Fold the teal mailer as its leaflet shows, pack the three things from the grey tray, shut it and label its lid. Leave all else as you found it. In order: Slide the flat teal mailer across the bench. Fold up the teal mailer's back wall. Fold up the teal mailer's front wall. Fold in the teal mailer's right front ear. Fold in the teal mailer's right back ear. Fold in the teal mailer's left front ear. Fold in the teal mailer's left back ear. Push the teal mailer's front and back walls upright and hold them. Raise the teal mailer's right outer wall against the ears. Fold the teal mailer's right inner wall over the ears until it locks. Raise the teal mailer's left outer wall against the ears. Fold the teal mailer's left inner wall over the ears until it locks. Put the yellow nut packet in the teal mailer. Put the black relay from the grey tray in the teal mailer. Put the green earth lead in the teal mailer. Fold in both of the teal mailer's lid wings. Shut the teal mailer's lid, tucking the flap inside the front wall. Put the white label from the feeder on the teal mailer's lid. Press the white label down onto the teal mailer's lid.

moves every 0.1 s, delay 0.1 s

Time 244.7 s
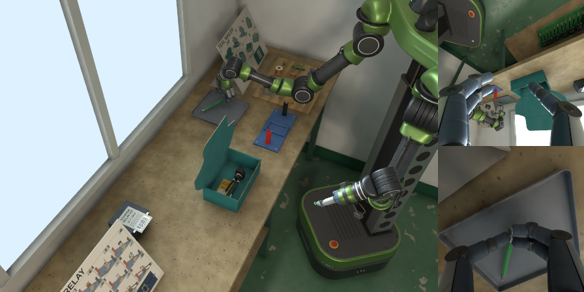C548 R508853648505599491563490423000t500491627i512508630m488508630e599816622 L594801458469585542412491454059t500538646i512463646m488462647e655827479

R526499485500518500500
R526500484500518500500
R525500484500518500500t500506497i500495498m500495497
R525500483499518500500m500494497
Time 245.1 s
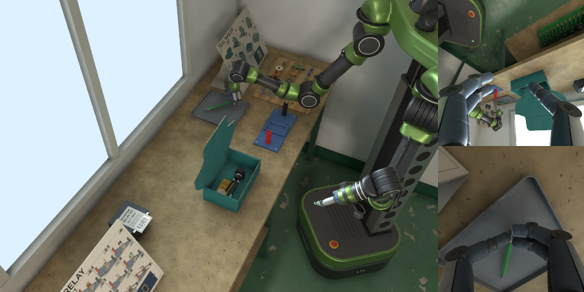C548 R517853643502599490545490411000t500491627i512507630m488508631e606820618 L594801458469585542412491454059t500538646i512463646m488462647e655827479

R525500483499518500500
R524500482499518500500
R524500481499518500500
R523500481500518501500t500506497i500494497m500493496
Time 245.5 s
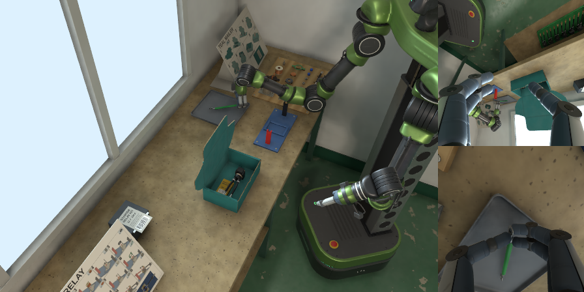C548 R526854637499599489524489404000t500492627i512507631m488508631e612823615 L594801458469585542412491454059t500538646i512463646m488462647e655827479

R523500481500518501500
R524500481499518500500
R522500482499517500500i500493496m500492496
R516503487499512500500
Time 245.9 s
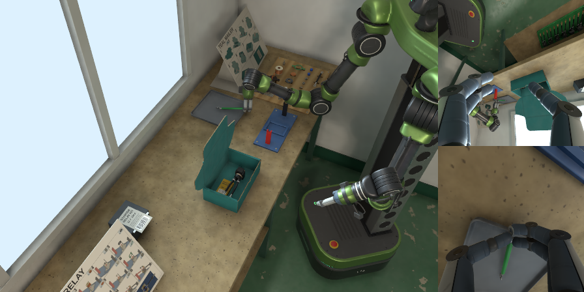C548 R534854630495599489503489401000t500492626i512507631m488508631e618826613 L594801458469585542412491454059t500538646i512463646m488462647e655827479

R508505494
R503507498
R501507500
R500505500
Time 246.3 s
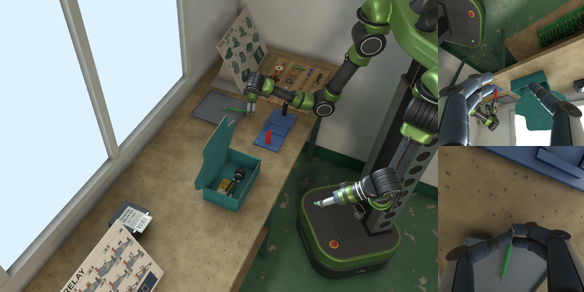C548 R537855626493599489492489401000t500492626i512507631m488508631e621827612 L594801458469585542412491454059t500538646i512463646m488462647e655827479

hold
R501501501
hold
hold
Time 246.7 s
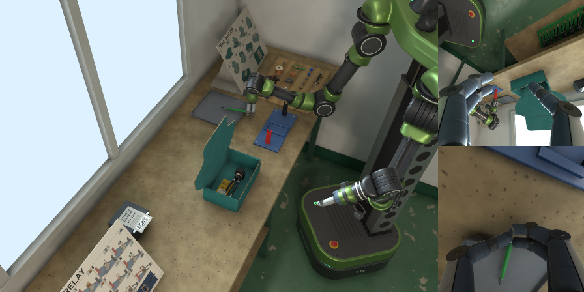C548 R537856626493599489492488401000t500492626i512507632m488508631e621827612 L594801458469585542412491454059t500538646i512463646m488462647e655827479

Rt500503498i500496497m500496498
Rt500501500i500499500m500499500
Rt500498500i500502500m500501500
Rt500497500i500503500m500503500
